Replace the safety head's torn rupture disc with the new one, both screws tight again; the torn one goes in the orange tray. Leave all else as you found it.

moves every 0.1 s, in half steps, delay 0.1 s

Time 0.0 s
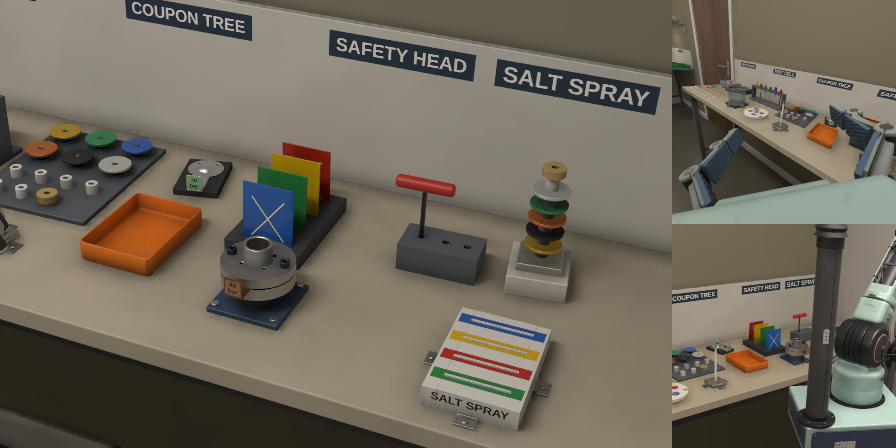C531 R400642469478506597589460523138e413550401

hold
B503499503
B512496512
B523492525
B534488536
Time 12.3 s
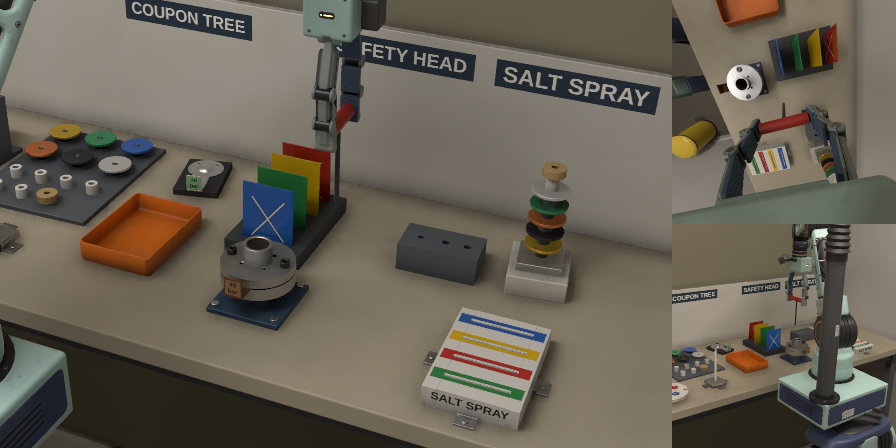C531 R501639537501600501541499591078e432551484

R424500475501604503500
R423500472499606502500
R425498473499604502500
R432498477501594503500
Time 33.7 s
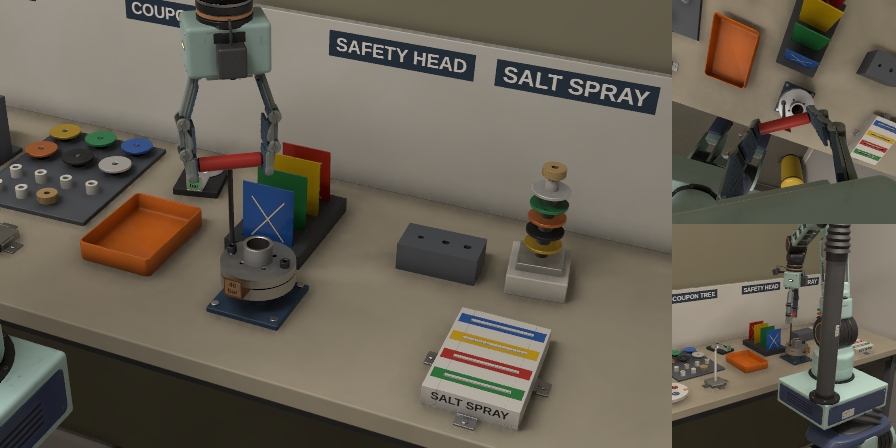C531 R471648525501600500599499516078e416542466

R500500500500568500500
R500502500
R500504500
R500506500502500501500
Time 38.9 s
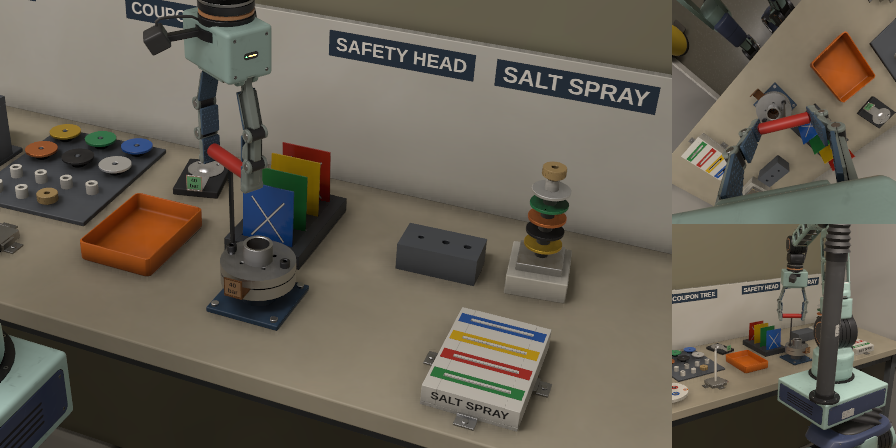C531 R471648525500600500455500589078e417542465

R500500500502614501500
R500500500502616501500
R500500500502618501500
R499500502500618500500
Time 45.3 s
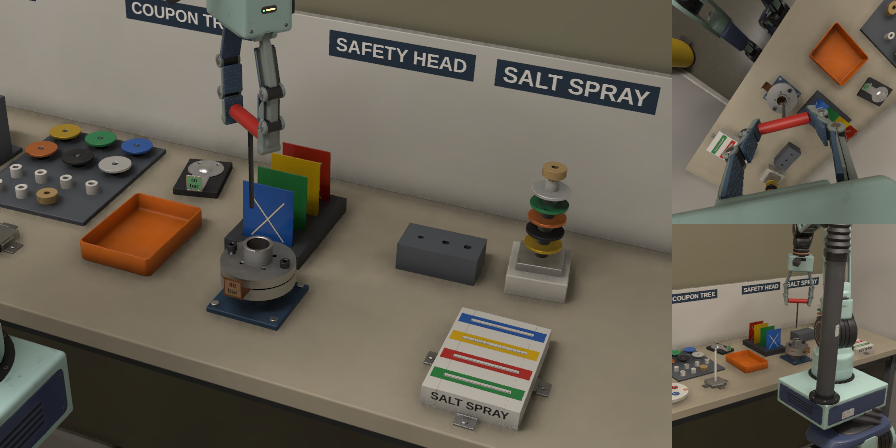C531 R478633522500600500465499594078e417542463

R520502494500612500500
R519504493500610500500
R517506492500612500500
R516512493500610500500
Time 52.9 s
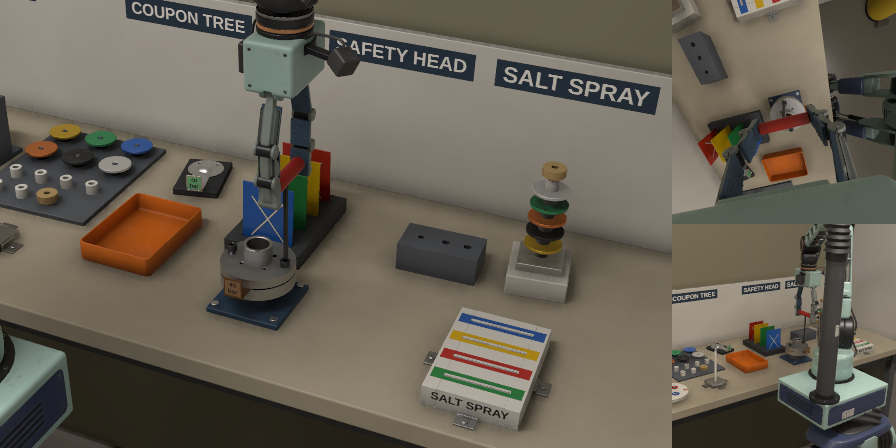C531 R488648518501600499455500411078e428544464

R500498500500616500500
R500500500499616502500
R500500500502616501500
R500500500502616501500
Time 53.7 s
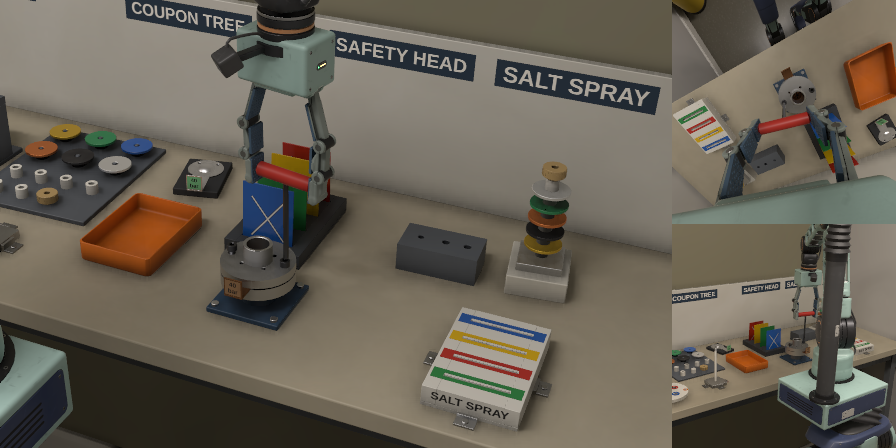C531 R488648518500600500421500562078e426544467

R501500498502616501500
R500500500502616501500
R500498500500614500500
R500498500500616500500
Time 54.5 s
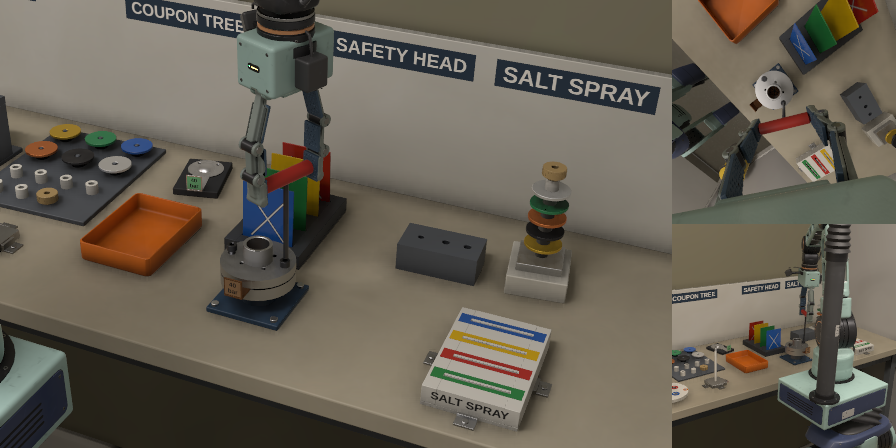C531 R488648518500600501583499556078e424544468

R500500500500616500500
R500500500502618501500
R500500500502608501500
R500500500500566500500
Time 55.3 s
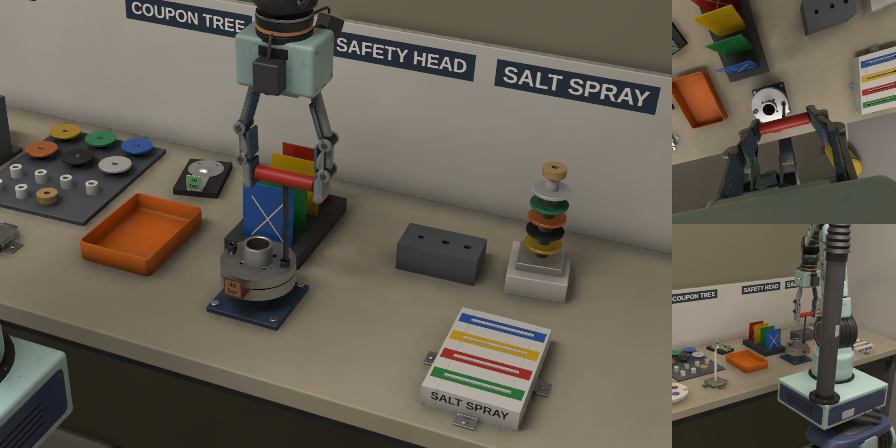C531 R488649518501600501593499464078e423544469

R500510500
hold
hold
R498504499
R498498499
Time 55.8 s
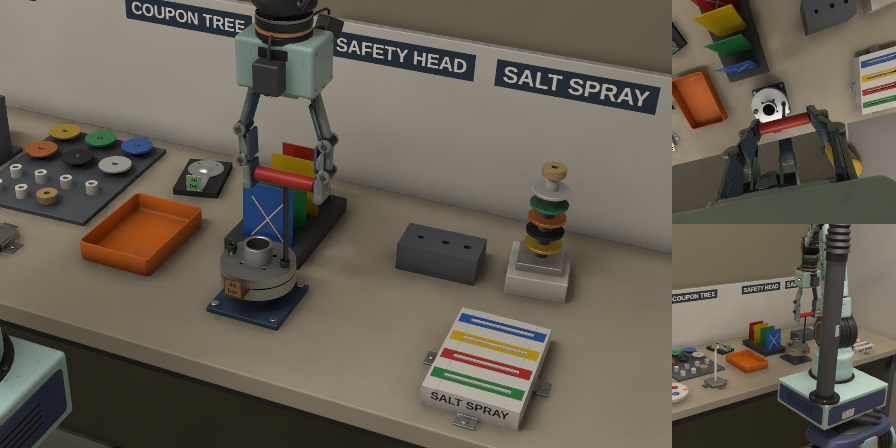C531 R488649518501600501593499464078e423544470

hold
hold
R500502500
R500504500
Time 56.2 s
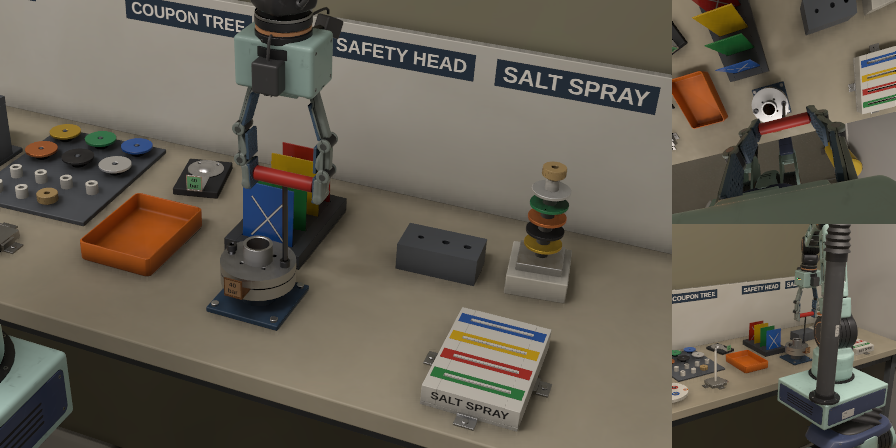C531 R488649518501600501593499464078e423544469

R500506500
R500508500
R500506500
hold
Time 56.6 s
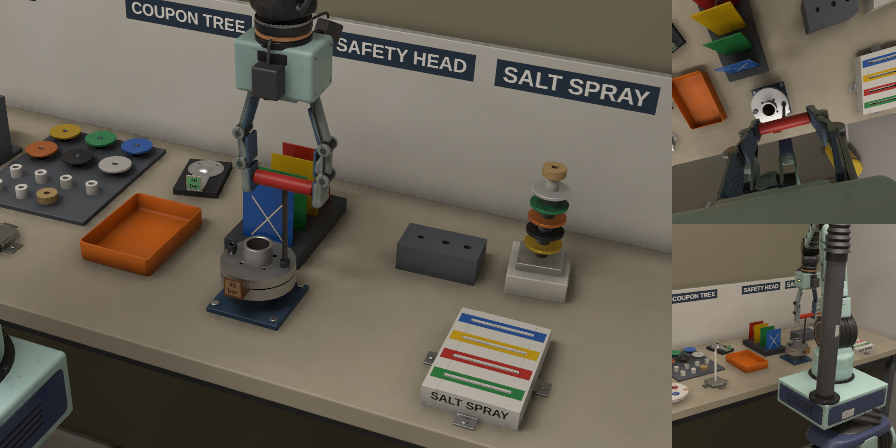C531 R488650518501600501593499464078e423544470

hold
R500502500500452500500
R502502501498402499500
R502502501498382499500
R502502501498384499500
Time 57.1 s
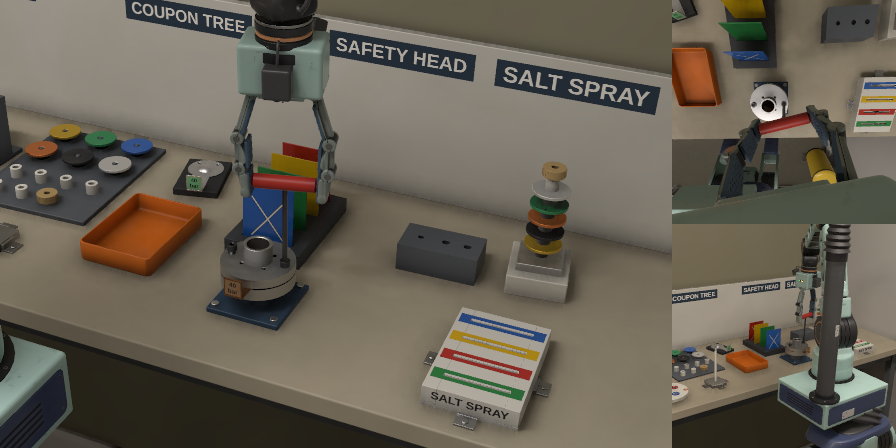C531 R488650518500600500600500510078e424545469

R500502500500382500500
R500502500500384500500
R502502501500384500500
R502502501499380497500
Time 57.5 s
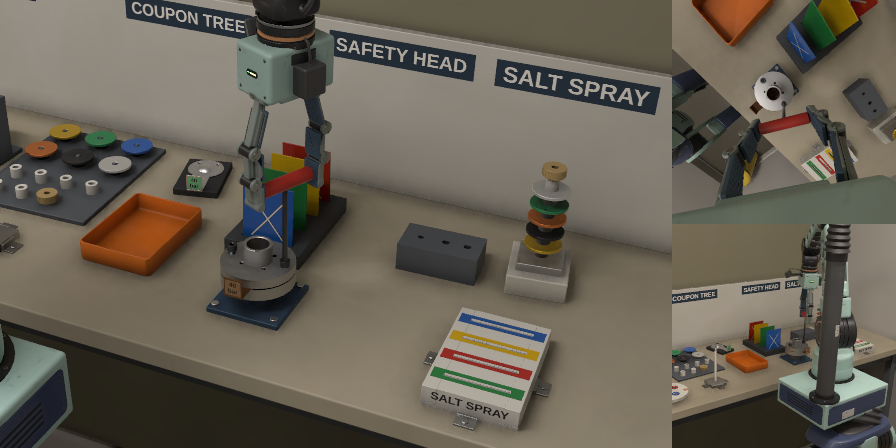C531 R488650518500600501564500577078e425545469

R500502500499384497500
R500502500501382498500
R502502501500380500500
R502502501498382499500
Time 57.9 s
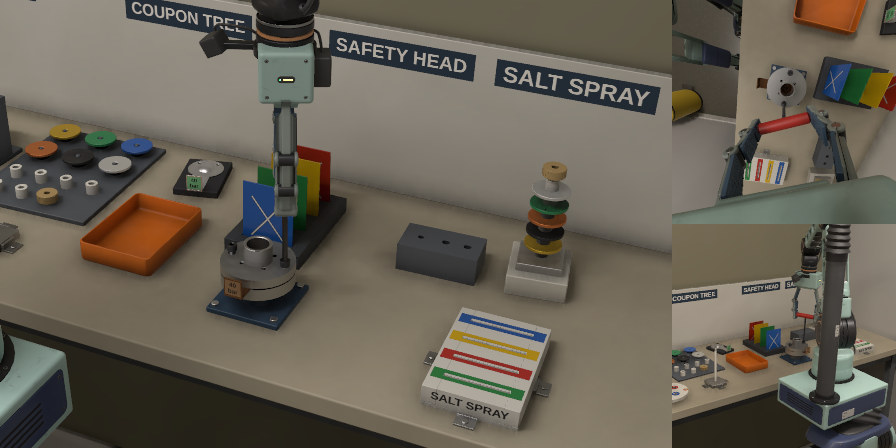C531 R488650518500600500480500598078e426545467

R502502501498382499500
R500502500500382500500
R500502500500382500500e507500488
R500502500501384498500
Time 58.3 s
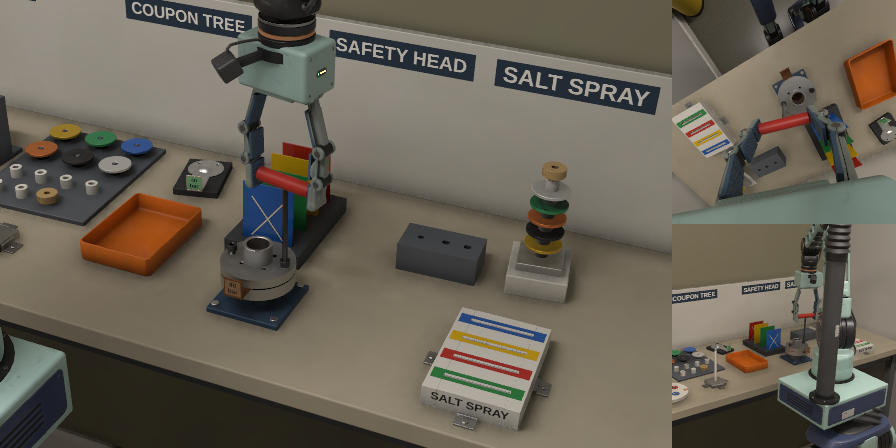C531 R488650518499600500406499535078e428545466

R502502501501384498500
R502502501498384499500
R502502501498382499500
R500502500501382498500
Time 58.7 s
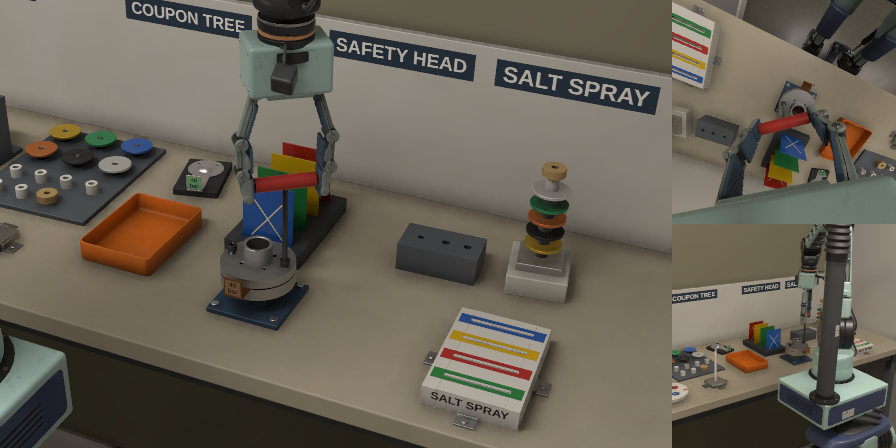C531 R488650518500600499408499460078e428545465

R500502500501382498500
R502502501501382498500
R502502501501382498500
R502500501501390498500
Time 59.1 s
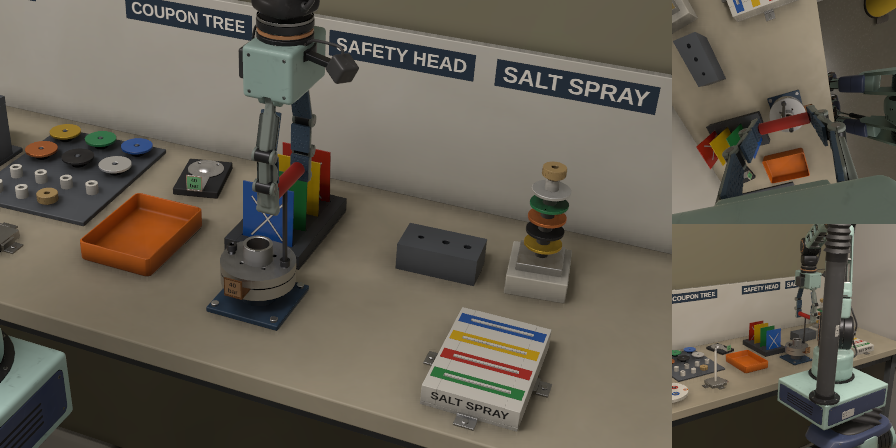C531 R488650518500600499473499404078e429545464

R501498503501434498500
R502494501501484498500
R502488501
R500486500501510498500
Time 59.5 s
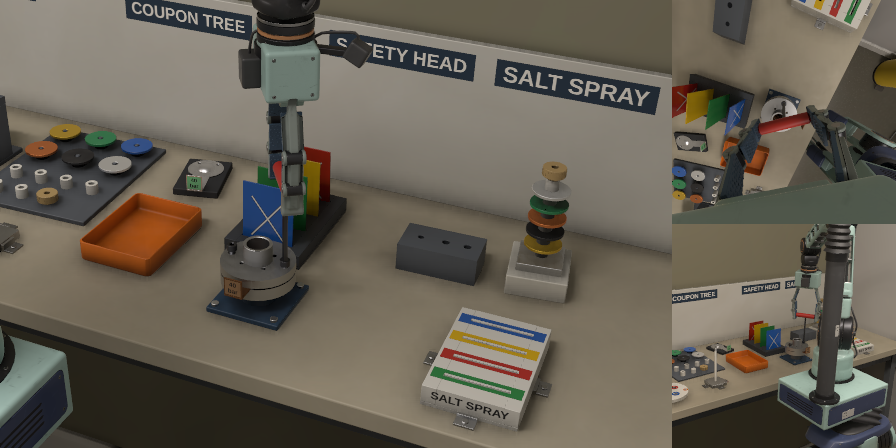C531 R488650518500600500523499403078e429545463

R500492500500550500500
R500498500499594502500
R500500500502612501500
R500502500502616501500
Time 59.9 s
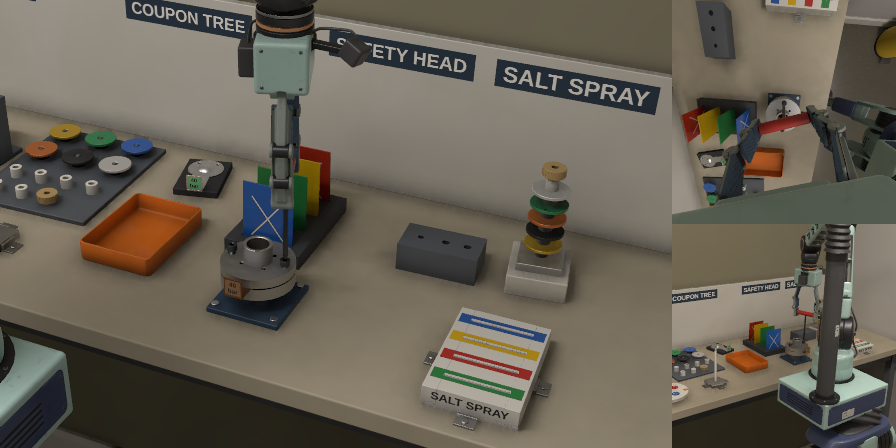C531 R488648518501600499486499401078e428545463

R498500499500616500500
R500500500499616502500
R500500500500616500500
R500500500502616501500
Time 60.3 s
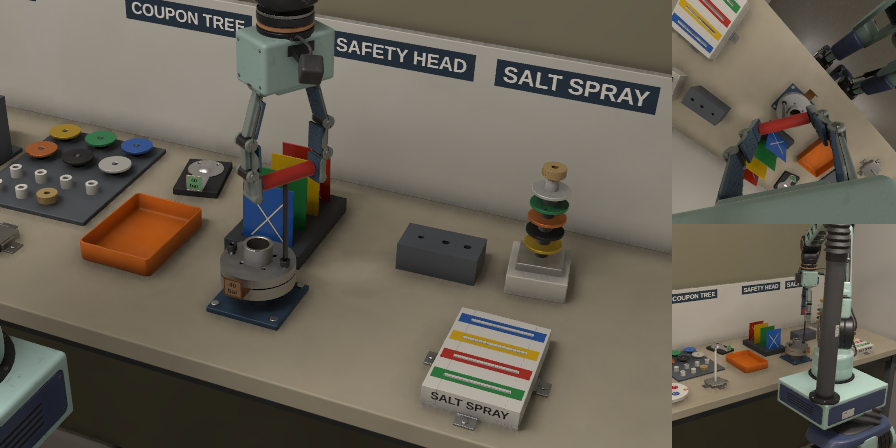C531 R488648518500600499415500448078e427544465

R500500500502616501500
R500500500500614500500
R500500500500614500500
R500500500502618501500
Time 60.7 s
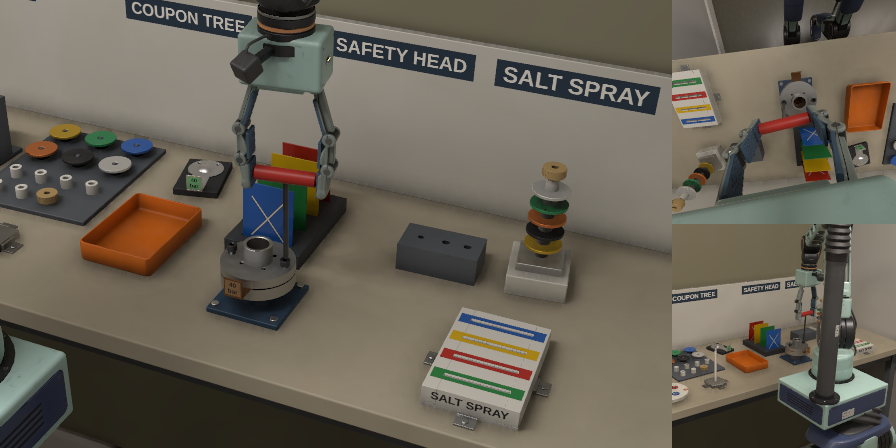C531 R488648518500600500409500542078e426544466

R500500500502618501500
R500500500502618501500
R500500500500616500500
R500498500500618500500
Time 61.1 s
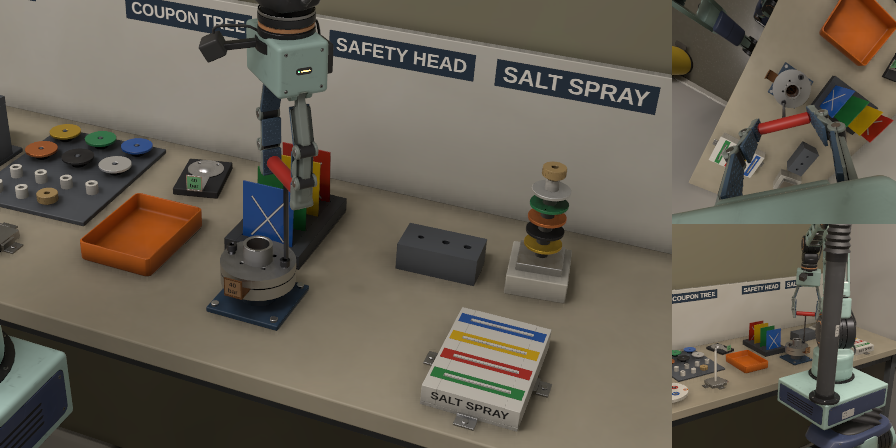C531 R488648518500600500465500594078e425544467

R500498500502614501500
R500500500502618501500e501500498
R500500500502616501500
R500500500502616501500
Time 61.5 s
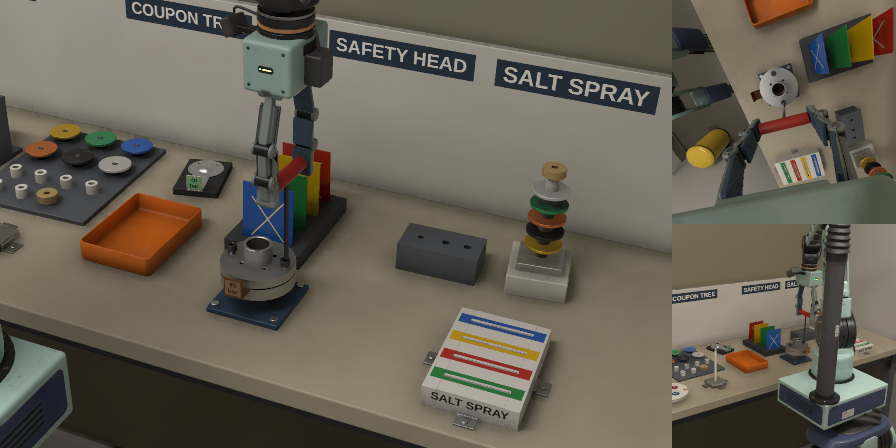C531 R488648518500600501559500580078e425544467

R499500502502618501500
R499500502500618500500
R500500500500618500500
R500498500500608500500
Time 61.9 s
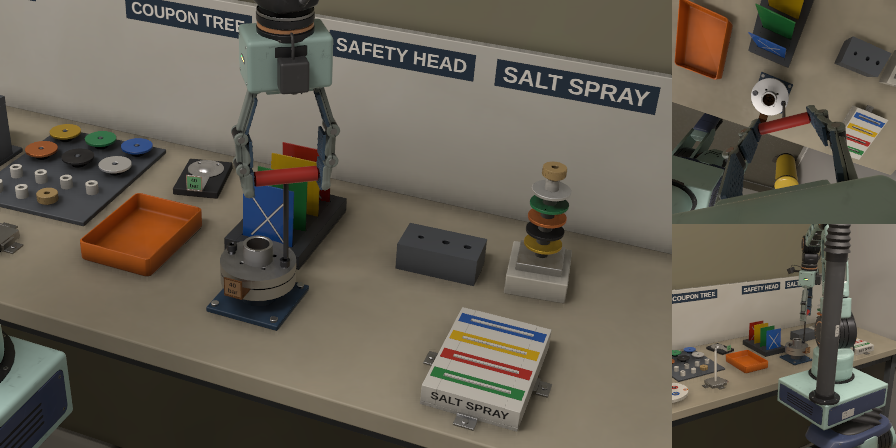C531 R488648518500600501599499516078e424544468

R501500498500566500500
R500502500500524500500
R500504500
R500506500
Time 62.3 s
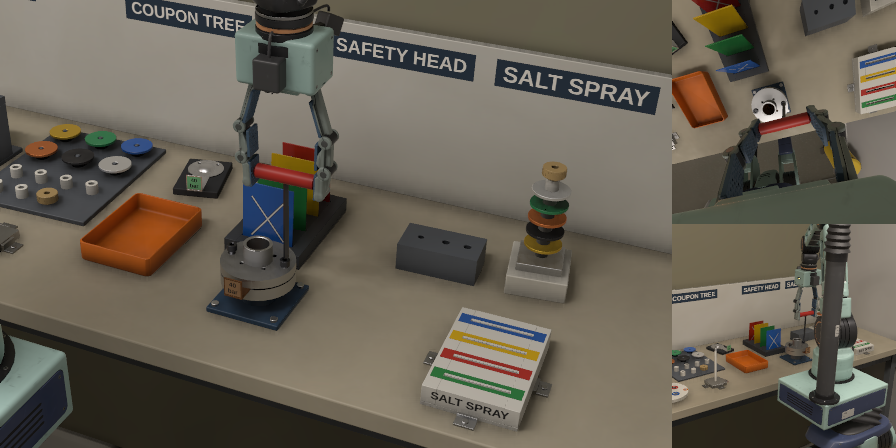C531 R488648518501600500593499464078e423544469

R500510500
R500510500
R500508500500500500500
hold
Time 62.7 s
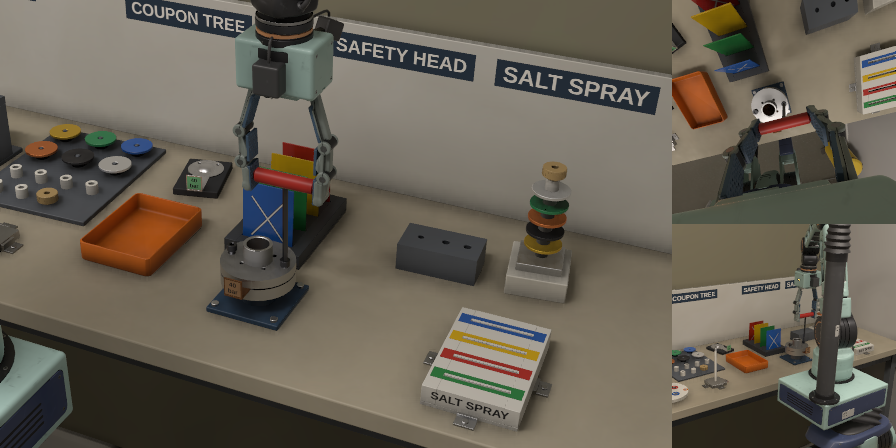C531 R488650518501600500593499464078e424545469

hold
R500502500500450500500
R500502500500402500500
R501502498498384499500
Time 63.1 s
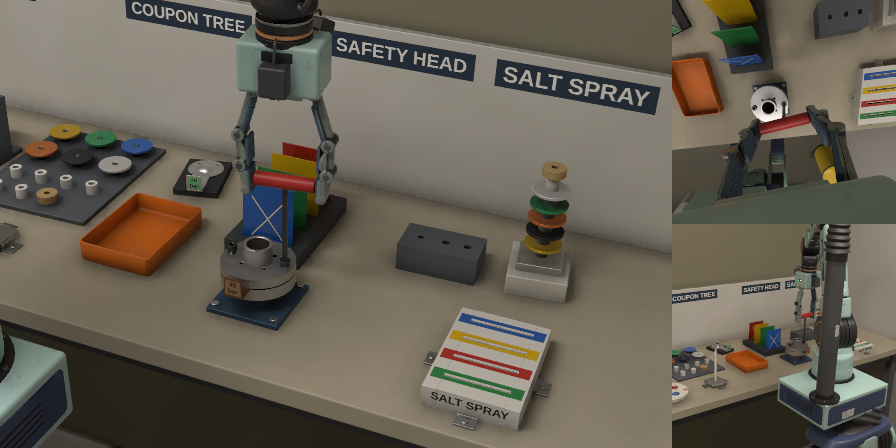C531 R488650518500600501600500499078e424545469

R502502501498382499500
R503502499498380499500
R503502499501380498500
R500502500501382498500
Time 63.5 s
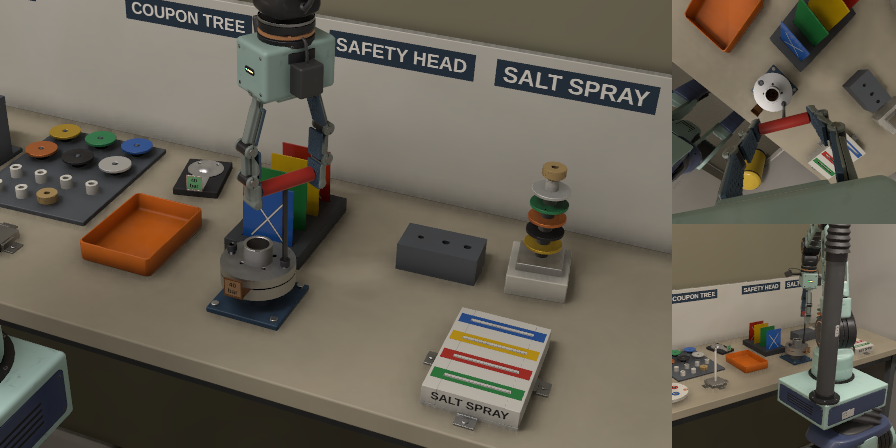C531 R488650518499600500572500570078e425545468

R502502501499382497500
R502502501499384497500
R502502501498380499500
R502502501500382500500
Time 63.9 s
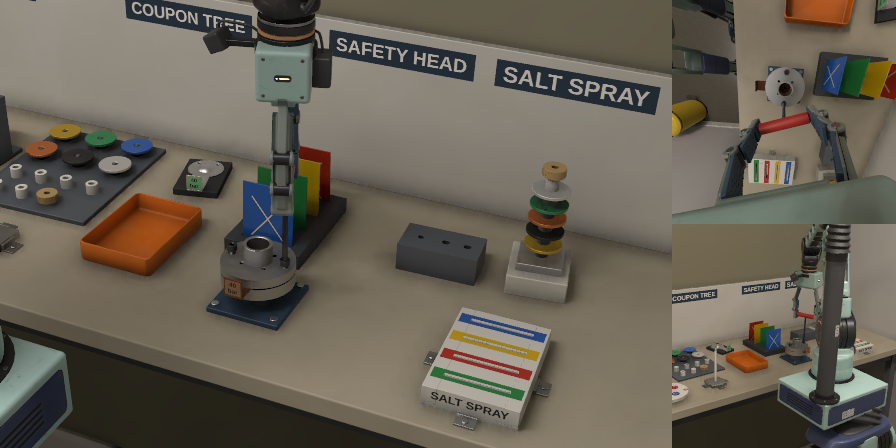C531 R488650518500600500480500598078e426545467

R500502500500382500500
R500502500501382498500
R500502500499382497500
R502502501498384499500
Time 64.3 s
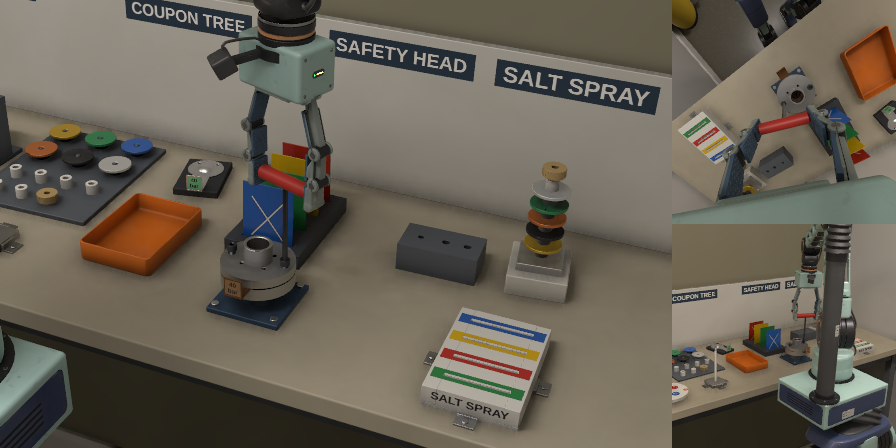C531 R488650518500600500411500546078e427545466

R502502501498382499500
R503502499501380498500
R501502498501382498500e507500488
R502502501499384497500
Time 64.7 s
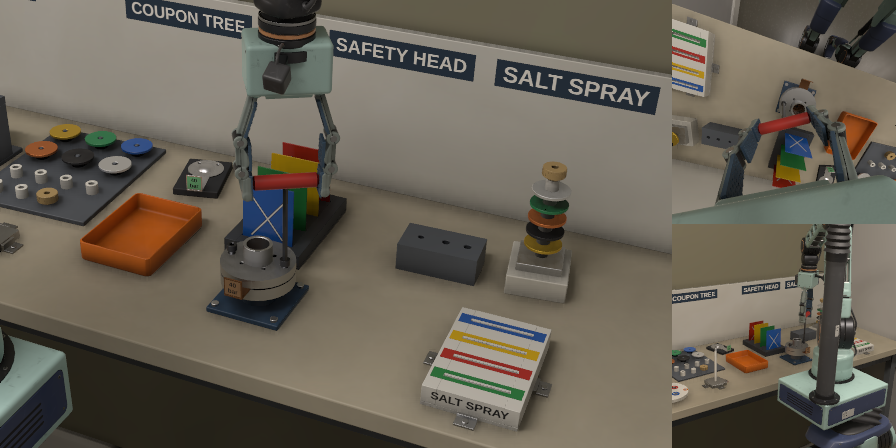C531 R488650518499600500408499460078e429545465

R502502501499382497500
R502502501499380497500
R502502501501382498500
R502502501501382498500
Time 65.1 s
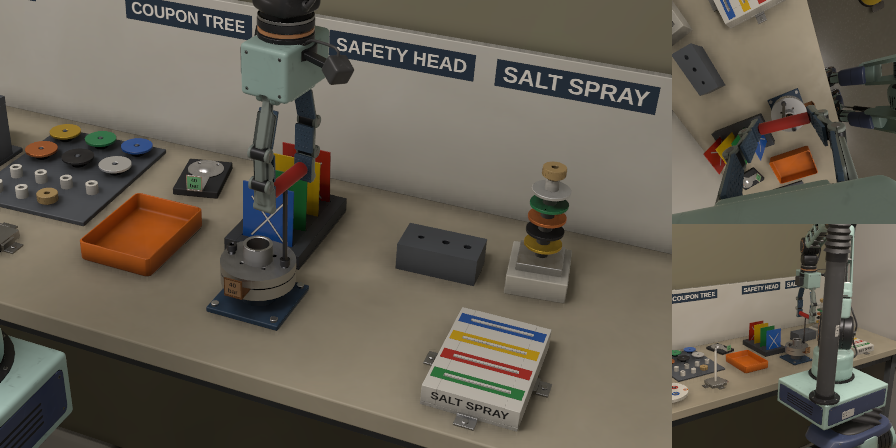C531 R488650518500600499474499404078e430545463

R502500501501392498500
R502498501501438498500
R500494500
R500488500501500498500
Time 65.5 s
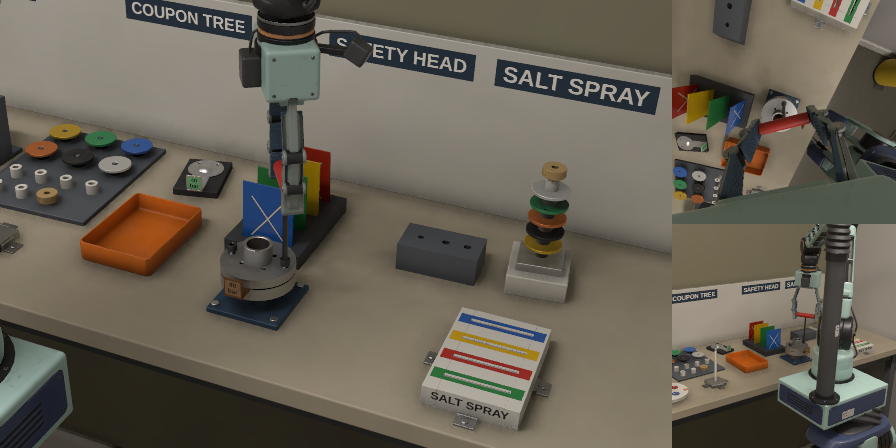C531 R488650518500600500524500403078e430545462

R499486502501510498500
R500494500500550500500
R500498500500594500500
R502500501502612501500
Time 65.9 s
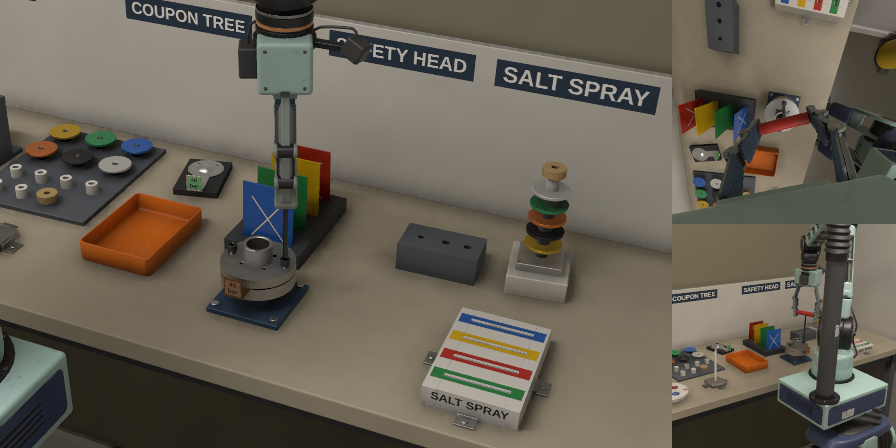C531 R488648518501600500487500401078e428544463

R500500500502616501500
R500500500501616503500
R500500500499616502500
R500500500500618500500
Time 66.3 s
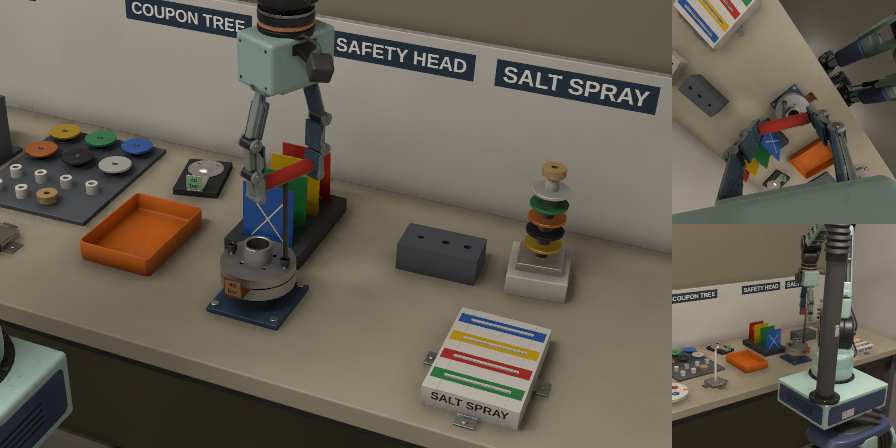C531 R488648518500600500421500439078e428544464

R500500500500616500500
R498500499502618501500
R500500500502614501500
R500500500502616501500
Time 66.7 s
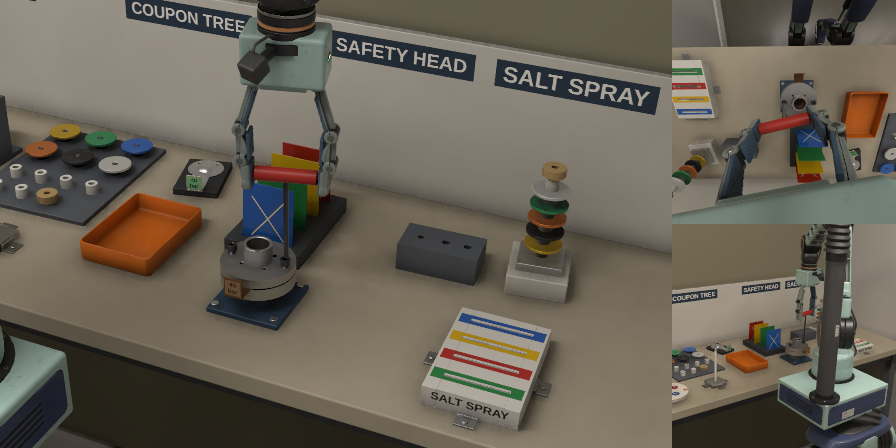C531 R488648518500600500402500522078e427544465

R500500500499616502500
R500500500499616502500
R500500500500616500500
R500500500502616501500
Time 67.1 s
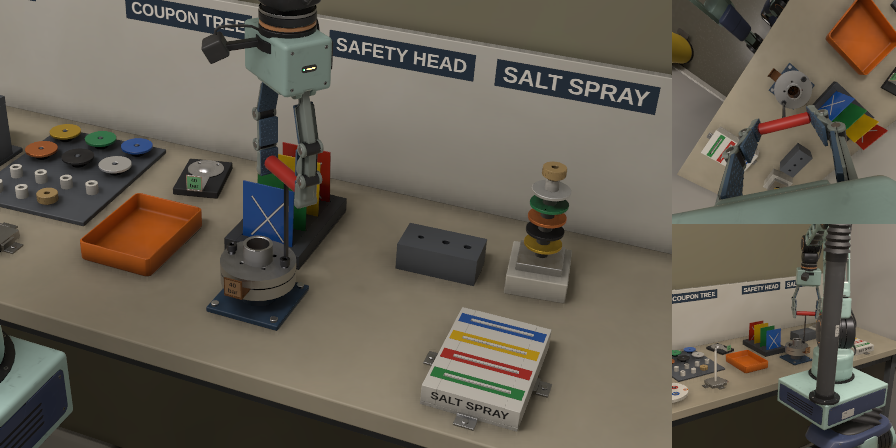C531 R488648518500600500465500594078e426544467

R500500500502616501500
R500500500500616500500
R500498500500616500500e498498496
R500498500500618500500
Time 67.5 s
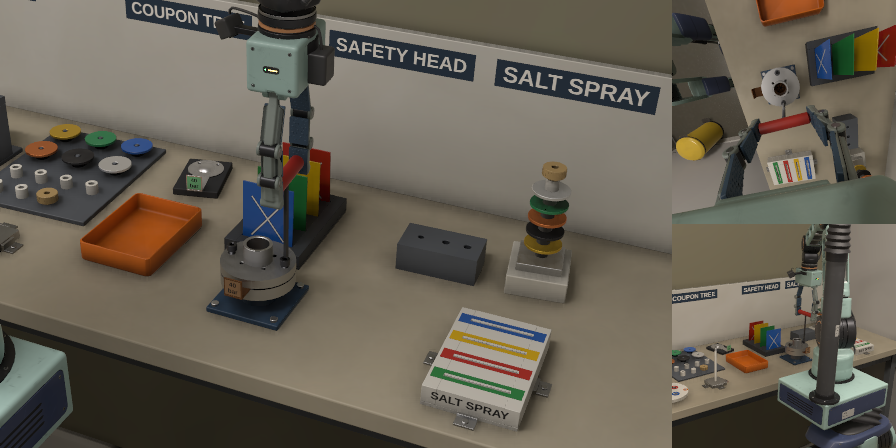C531 R488648518500600500551500586078e425544467

R500500500502614501500
R499500502502614501500
R500500500500618500500
R500500500500616500500
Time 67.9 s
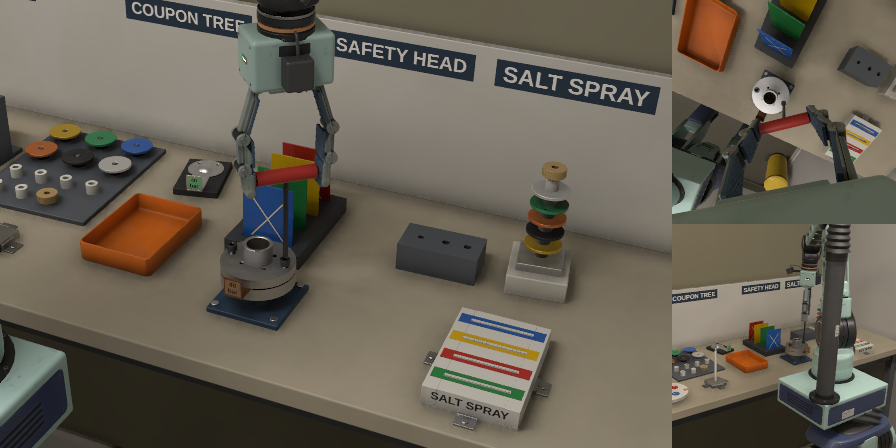C531 R488648518500600501596500527078e425544467

R500500500500610500500
R500500500500568500500
R500502500
R500504500500502500500
